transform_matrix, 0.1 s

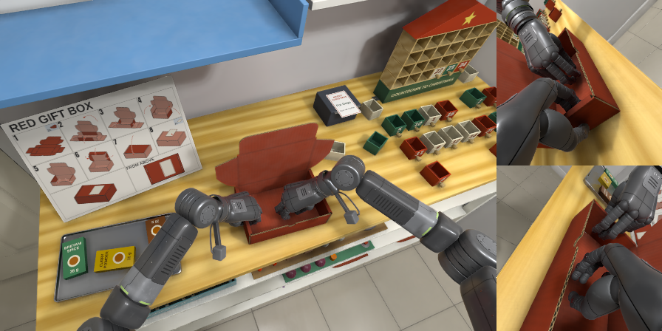R 512 -102 17, 11 1 -99, 2 100 1, 18, tips 14 32 123, 23 63 124, 6 67 125, -10 40 65, -22 39 58. L 507 40 36, 16 -4 -99, -10 99 -6, 7, tips 15 -36 123, 23 -58 123, 6 -58 122, -10 -44 55, -22 -42 51. Base. Camera 188 117 795, 55 -14 -83, -22 -97 2
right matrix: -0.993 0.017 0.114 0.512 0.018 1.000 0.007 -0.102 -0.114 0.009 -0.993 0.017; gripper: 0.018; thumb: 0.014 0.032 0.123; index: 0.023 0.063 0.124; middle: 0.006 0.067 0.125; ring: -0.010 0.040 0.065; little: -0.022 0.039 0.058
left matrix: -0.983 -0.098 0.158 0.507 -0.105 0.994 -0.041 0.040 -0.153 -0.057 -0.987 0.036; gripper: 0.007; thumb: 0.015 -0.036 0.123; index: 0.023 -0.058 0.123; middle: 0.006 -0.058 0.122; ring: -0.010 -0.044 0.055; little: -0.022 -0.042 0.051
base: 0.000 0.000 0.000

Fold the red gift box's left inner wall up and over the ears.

right matrix: -0.994 0.014 0.104 0.510 0.014 1.000 -0.006 -0.106 -0.104 -0.005 -0.995 0.003; gripper: 0.025; thumb: 0.015 0.028 0.124; index: 0.024 0.066 0.125; little: -0.021 0.039 0.058
left matrix: -0.985 -0.098 0.143 0.506 -0.100 0.995 -0.004 0.040 -0.142 -0.018 -0.990 0.019; gripper: 0.000; thumb: 0.016 -0.044 0.121; index: 0.023 -0.056 0.124; middle: 0.005 -0.056 0.122; ring: -0.010 -0.043 0.056; little: -0.021 -0.041 0.052
